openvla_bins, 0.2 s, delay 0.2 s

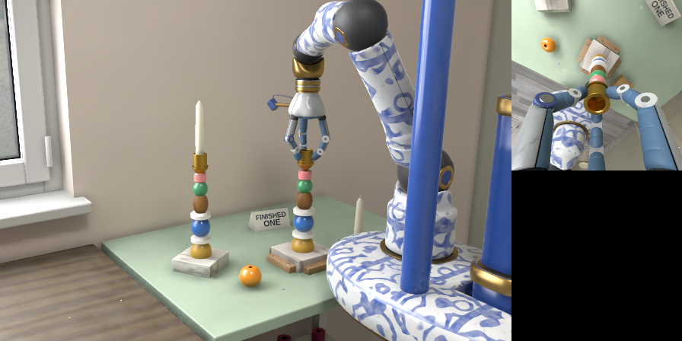R 122 -41 1464, -1 98 22, 81 -12 57, 30, tips 0 -23 146, 20 12 146, -19 11 146. Base. Camera 613, 1 -97 -26

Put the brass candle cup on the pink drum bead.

128 128 128 128 211 146 27 128 128 128 128 128 128 128 128 128 128 128 128
